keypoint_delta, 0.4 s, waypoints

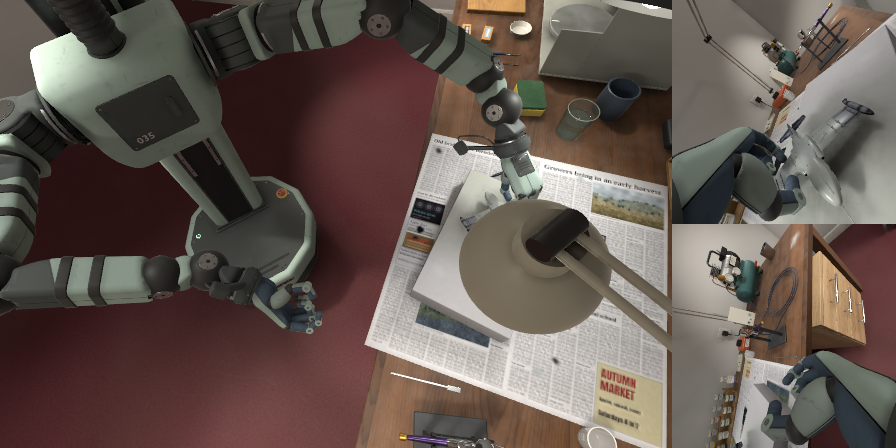R -78 605 138, 98 -14 12, 18 70 -69, 14, tips 14 21 91, 14 58 92, 5 37 62, -8 33 56. L 309 690 353, 15 96 -22, -32 26 91, 11, tips 14 -22 91, 15 -55 92, 5 -37 57, -8 -35 51. Camera 1522, -8 90 43, 100 9 0

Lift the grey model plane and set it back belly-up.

R500500500499497503500503497t500499500i499500500m499500500r500500499 L500511500503497491495503511t499497498i501506497m500500501r500500500
